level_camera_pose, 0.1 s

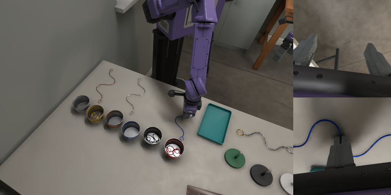R 190 736 448, 0 100 0, 17 0 99, 2. L 643 555 668, 0 100 0, 88 0 48, 94. Camera 753, 0 80 60, 100 0 0
R547684362500600500517500599002 L661639417500600500588500548094

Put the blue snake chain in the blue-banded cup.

R547671362500600500517500599000
